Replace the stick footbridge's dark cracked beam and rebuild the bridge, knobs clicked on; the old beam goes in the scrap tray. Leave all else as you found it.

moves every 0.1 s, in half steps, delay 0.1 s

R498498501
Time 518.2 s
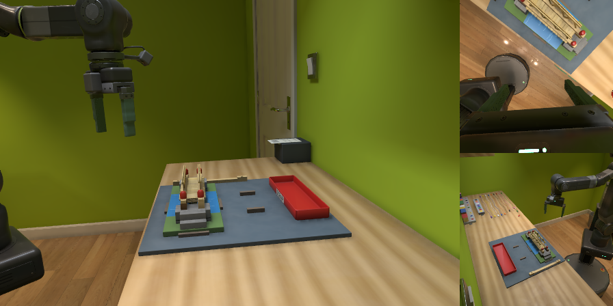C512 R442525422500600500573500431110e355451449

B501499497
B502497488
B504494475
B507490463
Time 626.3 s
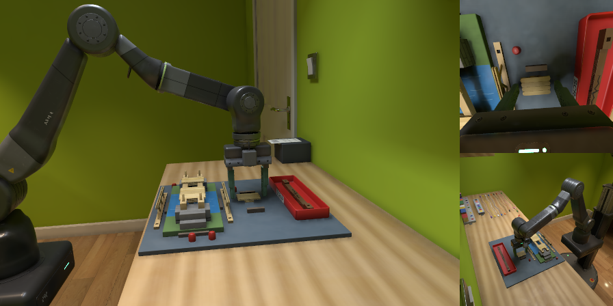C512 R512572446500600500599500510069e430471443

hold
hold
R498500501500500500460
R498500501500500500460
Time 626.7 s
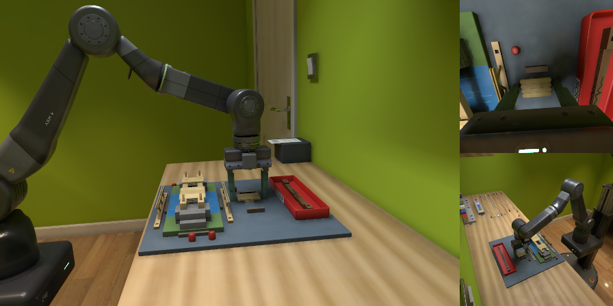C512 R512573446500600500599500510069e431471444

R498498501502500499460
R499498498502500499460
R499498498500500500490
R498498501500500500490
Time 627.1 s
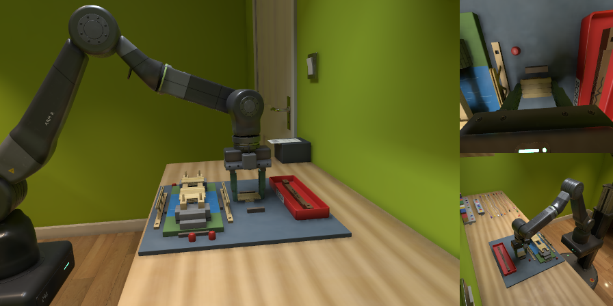C512 R512574446500600500600500510056e431471443

R498498501500500500490
hold
hold
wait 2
R497480499
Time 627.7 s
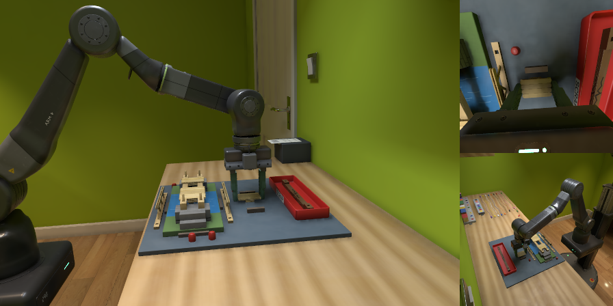C512 R512574447500600500600500510056e431471443

R495458498
R475434497
R452426494
R422446489
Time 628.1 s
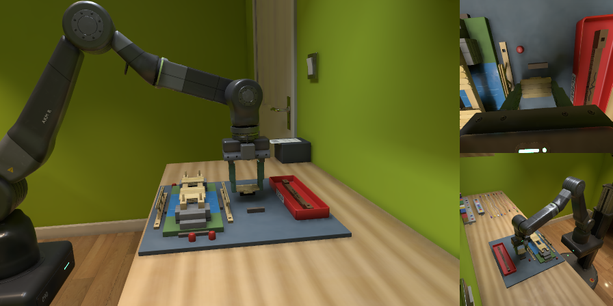C512 R509563446500600500599500510056e422465442

R400476488
R391492487
R395498487
R420504490
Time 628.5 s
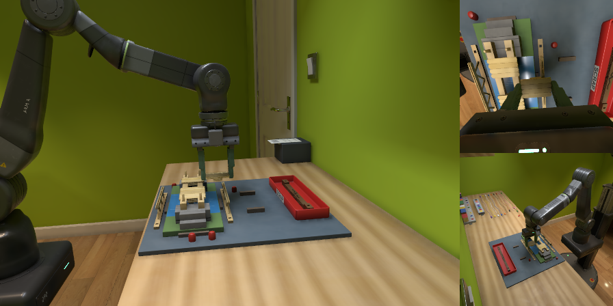C512 R488558443500600500600500510056e403455438

R450506495
R477504497
R493502499500502500500
hold
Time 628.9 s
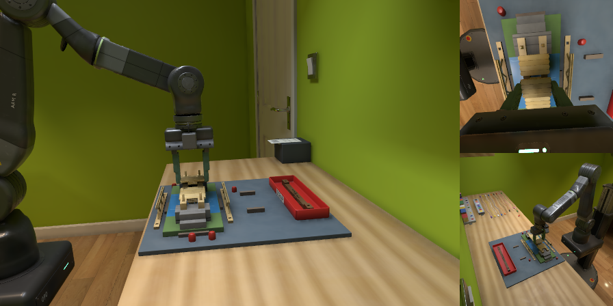C512 R478559442500600500599500510056e399454437

hold
hold
R498502501
R498506501
R497508499
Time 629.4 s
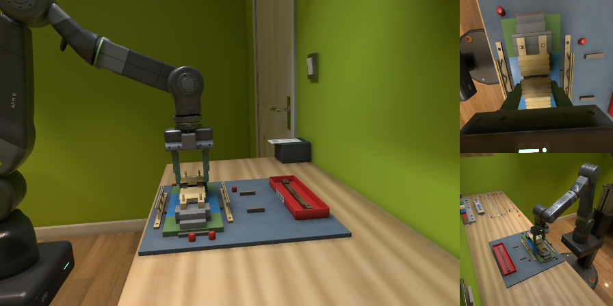C512 R478560442500600500600500509056e399454437

R497508499
R499510498
R500510500
R498506501
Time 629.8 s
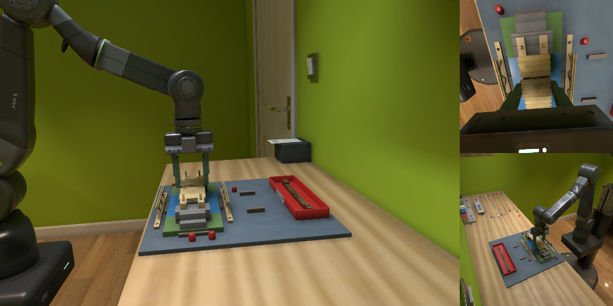C512 R478562442500600500600500509056e400454437

hold
hold
hold
R499500498
R499502498498500501513
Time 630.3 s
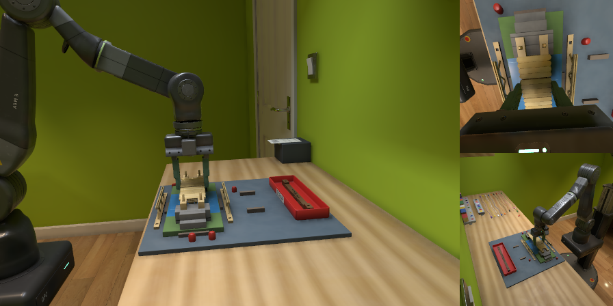C512 R478563442500600500600500509056e400454437

hold
hold
hold
hold
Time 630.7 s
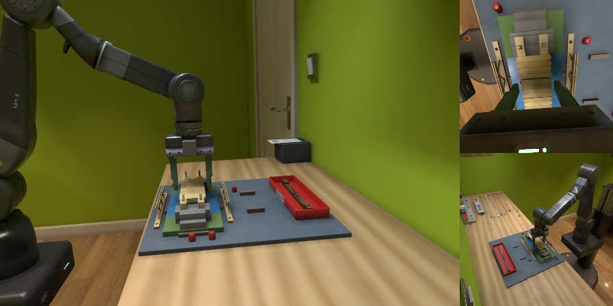C512 R478563442500600499600500509069e401454438

hold
R498484501
R504468498500500500460
R534470488501500497460
R566480477502500499460
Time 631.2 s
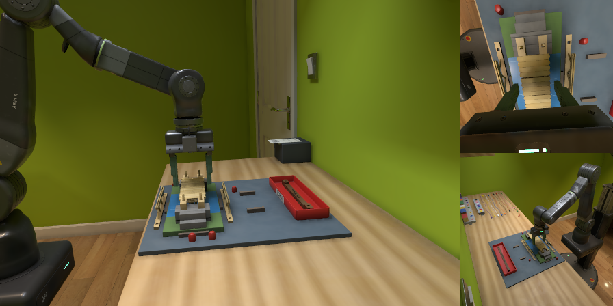C512 R479559442500600499600500509069e401454437

R585492469
R583500470500500500462
R553514482
R521524493
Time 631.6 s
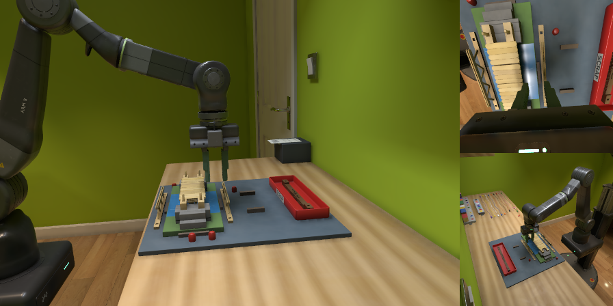C512 R497558436499600500600501509029e414460437

R504516498
R499504498
hold
hold
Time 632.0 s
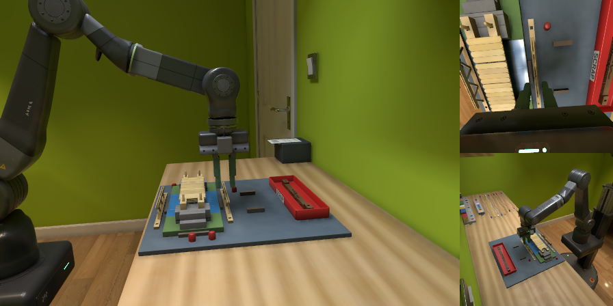C512 R498561436500600500600500509021e416461437

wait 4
R498500501
hold
hold
hold
R498508501
R496520502
R498526501
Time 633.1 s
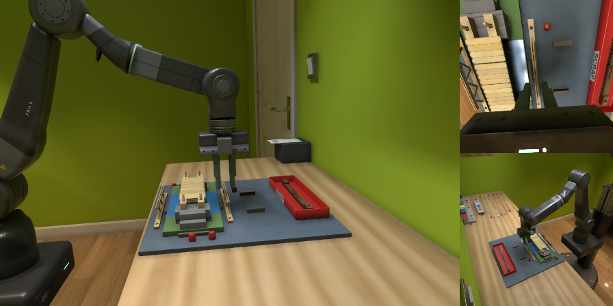C512 R498563436500600500600500509021e417461437

R497524499
R497518499
R498512501
hold
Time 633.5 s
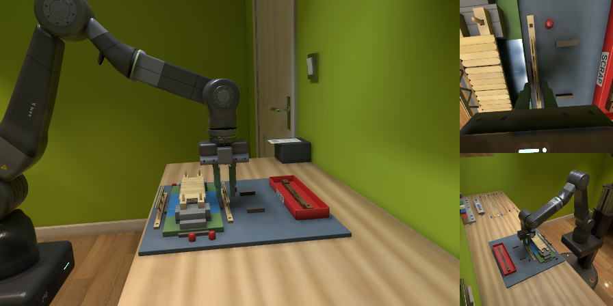C512 R498568436500600500600500509021e418462437

hold
R497498499500498500479
hold
hold
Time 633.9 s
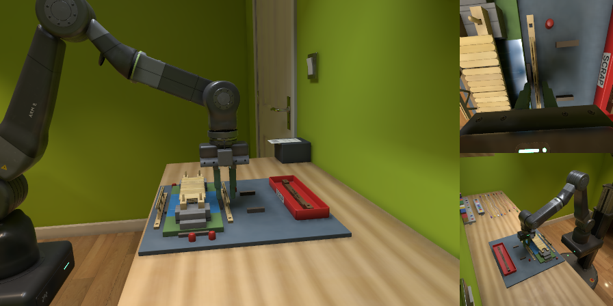C512 R498568436500600500599500510021e419462437

hold
hold
hold
hold
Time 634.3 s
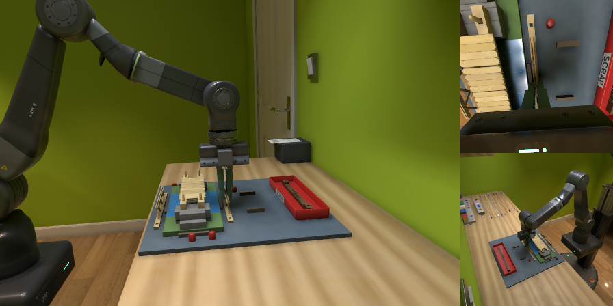C512 R498568436500600500599500510005e419462437

hold
R498482501
R497462499
R491436499
R478420498
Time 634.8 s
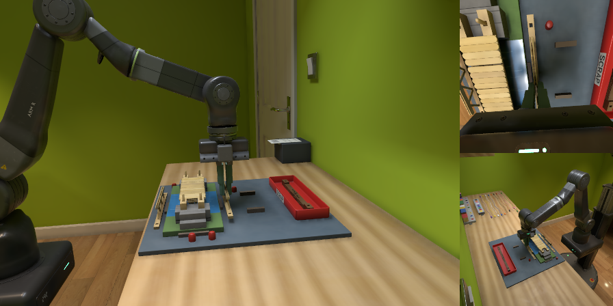C512 R498564436500600500599500510005e417461437

R453428496
R432452493500502500500
R439480495
R457498496
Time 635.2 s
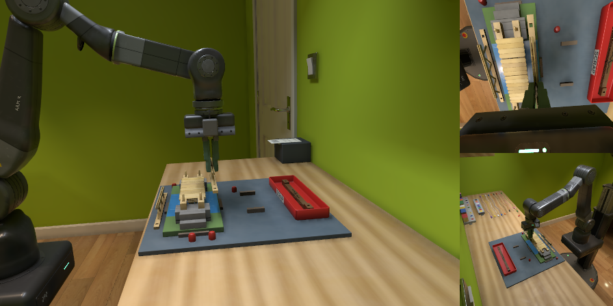C512 R487550435500600500600500509005e401454435

R478504498
hold
hold
hold
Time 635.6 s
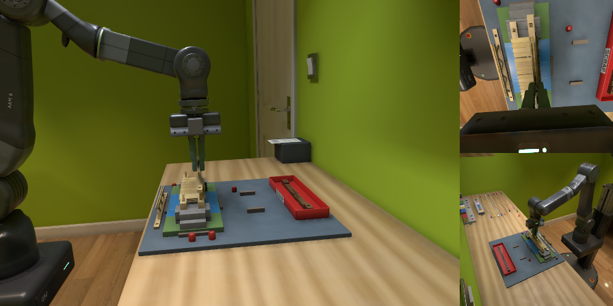C512 R483550435500600500600500509005e399454434

hold
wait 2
R497502499
R497504499
R499506498
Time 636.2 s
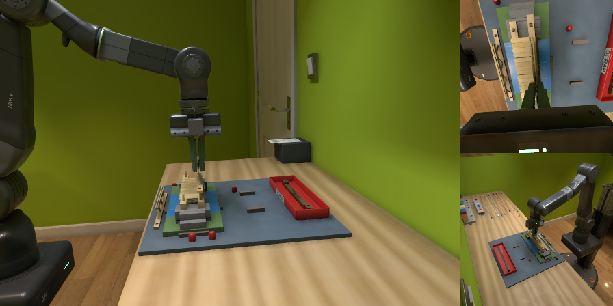C512 R483551434500600500600500509005e399454434

R500506500
R498506501
R498506501
hold
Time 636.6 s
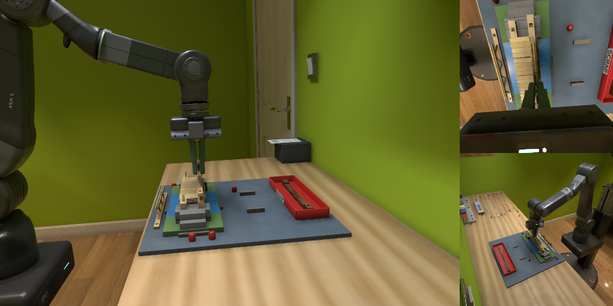C512 R483552434500600500600500509005e400454434

hold
hold
R497506499
R497514499
R497514499
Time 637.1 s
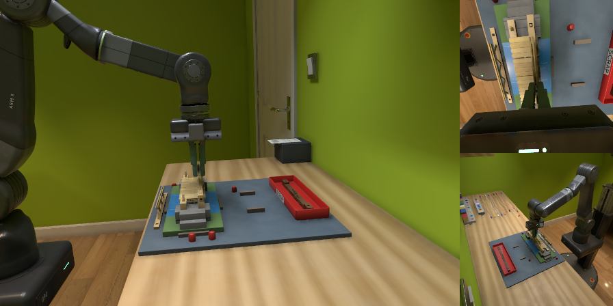C512 R483554434500600500600500509005e400454434

R498508501500500500516
hold
hold
hold
